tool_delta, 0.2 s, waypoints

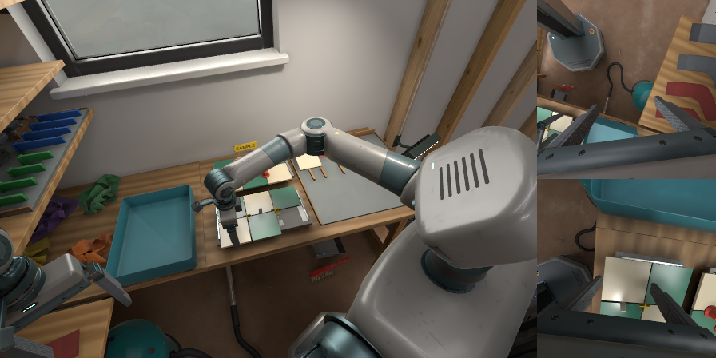R -172 750 510, -2 99 10, -22 -10 97, 111. L -372 502 137, 0 100 0, -76 0 -65, 128. Base. Camera 817, -4 70 71, 100 6 0

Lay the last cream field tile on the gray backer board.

R500502469 L500500500
